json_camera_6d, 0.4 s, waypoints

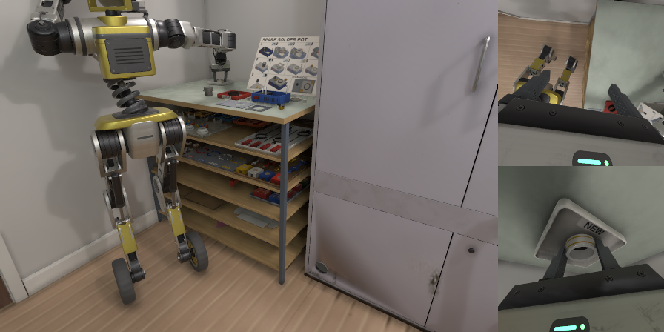R -178 -532 1876, -9 65 76, -97 12 -22, 53. L -525 -626 1399, 3 91 41, 72 -30 63, 110. Base. Camera 1156, -3 -91 -41
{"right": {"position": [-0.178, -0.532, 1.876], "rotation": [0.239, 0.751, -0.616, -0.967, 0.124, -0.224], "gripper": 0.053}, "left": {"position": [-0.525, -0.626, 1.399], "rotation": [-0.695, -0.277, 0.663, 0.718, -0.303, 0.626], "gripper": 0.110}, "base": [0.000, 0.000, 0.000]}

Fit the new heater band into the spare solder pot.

{"right": {"position": [-0.202, -0.572, 1.828], "rotation": [0.076, 0.765, -0.639, -0.997, 0.050, -0.058], "gripper": 0.043}, "left": {"position": [-0.525, -0.626, 1.399], "rotation": [-0.695, -0.277, 0.663, 0.718, -0.303, 0.626], "gripper": 0.110}, "base": [0.000, 0.000, 0.000]}
